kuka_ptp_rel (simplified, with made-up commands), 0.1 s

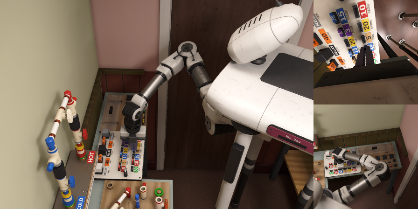R joints 43 105 -106 130 -88 68 142, 583 117 56, 0 0 -100, -84 -55 0, 4. Torso joints 618. Base. Camera -33 845 1156, 42 -62 -66, -82 -57 1

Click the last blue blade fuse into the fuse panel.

PTP_REL {A1 -0.66, A2 -0.28, A3 -0.39, A4 -0.04, A5 -0.47, A6 -0.12, A7 0.70}
GRIP(0.0)
